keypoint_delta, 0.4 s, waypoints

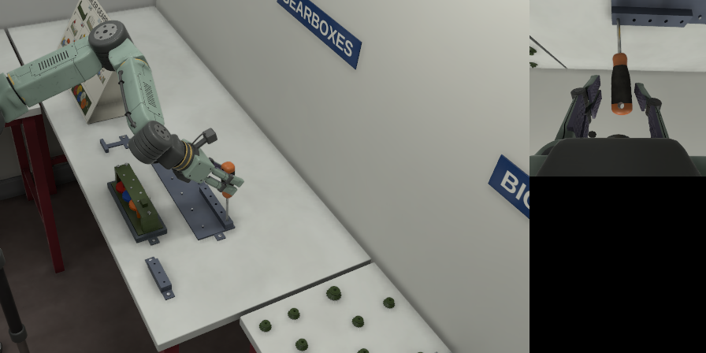R -5 946 1066, 65 66 38, -51 1 86, 56. Base. Camera 1921, 6 66 75, 100 -9 0

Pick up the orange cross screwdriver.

R525476515453546470454546471 B500500500
